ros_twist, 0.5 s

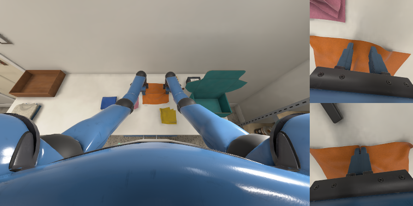R 627 -118 13, 0 0 -100, -100 0 0, 2. L 627 102 24, 0 0 -100, 100 0 0, 38. Base. Head 0 63. Camera 92 0 842, 46 0 -89, 0 -100 0

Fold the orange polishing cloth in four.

right_twist: {linear: {x: 0.000, y: 0.000, z: 0.000}, angular: {x: 0.00, y: 0.00, z: 0.00}}
right_gripper: {position: 0.000}
left_twist: {linear: {x: -0.001, y: 0.001, z: -0.008}, angular: {x: 0.00, y: 0.00, z: 0.00}}
left_gripper: {position: 0.044}
cmd_vel: {linear: {x: 0.000, y: 0.000}, angular: {z: 0.000}}
head: {pan: 0.00, tilt: 0.00}
